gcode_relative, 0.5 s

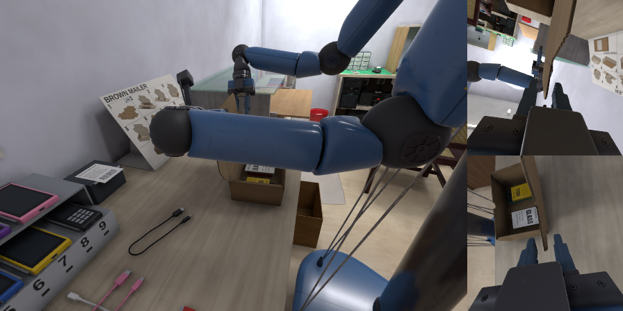R 532 -145 992, -18 55 -82, 98 16 -11, 30. L 500 102 1071, 13 -96 -26, 98 16 -11, 27. Base. Camera 266 567 1266, 34 -79 -51, -93 -37 -3

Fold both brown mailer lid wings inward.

T2 G91 G1 X1.9 Y-4.8 Z-1.8 A-0.1 B0.1 C-0.2 S26.3
